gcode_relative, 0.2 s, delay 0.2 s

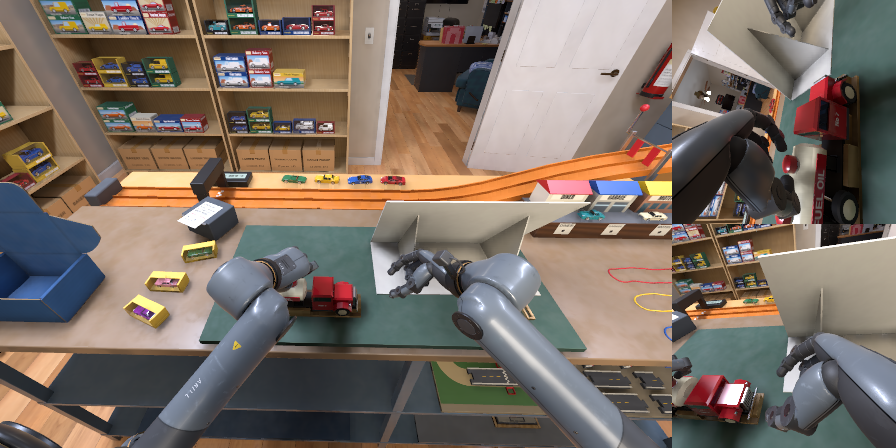R 523 12 144, -15 65 -74, 99 9 -11, 25, tips 17 18 124, 26 75 125, 6 44 75, -13 40 66. L 486 242 114, 35 34 -87, -85 50 -14, 18, tips 17 -23 108, 26 -70 109, 6 -44 74, -13 -40 66. Base. Camera 131 25 618, 73 23 -65, 29 -96 0

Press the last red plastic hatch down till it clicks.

T1 G91 G1 X0.0 Y0.0 Z0.0 A0.0 B0.0 C0.0 S24.6
T2 G91 G1 X-10.4 Y3.9 Z2.5 A-3.1 B2.7 C10.0 S18.3
